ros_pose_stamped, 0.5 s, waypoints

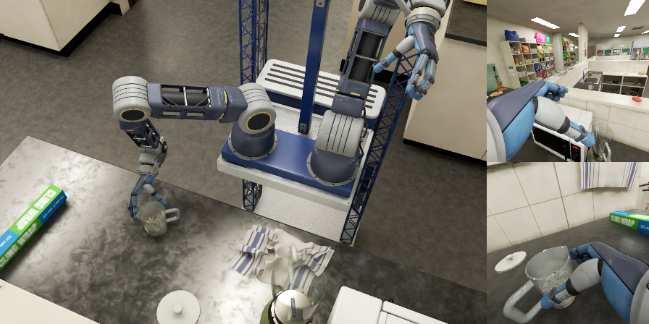R 511 -367 977, 52 71 -47, 81 -59 0, 81, tips 13 -10 103, 18 89 104, 3 90 105, -11 90 102. L 395 228 1639, 67 -41 -62, -67 -70 -25, 81, tips 13 10 103, 18 -89 104, 3 -89 105, -11 -90 102. Camera 1108 218 2234, -56 -24 -79, -38 92 -1
right_pose: {position: {x: 0.5107, y: -0.3672, z: 0.9772}, orientation: {x: -0.764, y: -0.386, z: -0.460, w: 0.234}}
right_gripper: {position: 0.0806}
right_thumb: {thumb_x: 0.0125, thumb_y: -0.0104, thumb_z: 0.1033}
right_index: {index_x: 0.0177, index_y: 0.0890, index_z: 0.1043}
right_middle: {middle_x: 0.0033, middle_y: 0.0896, middle_z: 0.1053}
right_ring: {ring_x: -0.0105, ring_y: 0.0899, ring_z: 0.1022}
left_pose: {position: {x: 0.3950, y: 0.2279, z: 1.6386}, orientation: {x: 0.815, y: -0.382, z: 0.434, w: 0.050}}
left_gripper: {position: 0.0806}
left_thumb: {thumb_x: 0.0126, thumb_y: 0.0103, thumb_z: 0.1033}
left_index: {index_x: 0.0178, index_y: -0.0890, index_z: 0.1043}
left_middle: {middle_x: 0.0034, middle_y: -0.0895, middle_z: 0.1053}
left_ring: {ring_x: -0.0106, ring_y: -0.0901, ring_z: 0.1021}

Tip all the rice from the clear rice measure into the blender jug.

right_pose: {position: {x: 0.5228, y: -0.3492, z: 0.9592}, orientation: {x: -0.765, y: -0.386, z: -0.459, w: 0.234}}
right_thumb: {thumb_x: 0.0125, thumb_y: -0.0078, thumb_z: 0.1038}
right_index: {index_x: 0.0178, index_y: 0.0865, index_z: 0.1048}
right_middle: {middle_x: 0.0033, middle_y: 0.0871, middle_z: 0.1053}
right_ring: {ring_x: -0.0105, ring_y: 0.0874, ring_z: 0.1022}
left_pose: {position: {x: 0.3945, y: 0.2284, z: 1.6384}, orientation: {x: 0.815, y: -0.382, z: 0.434, w: 0.050}}
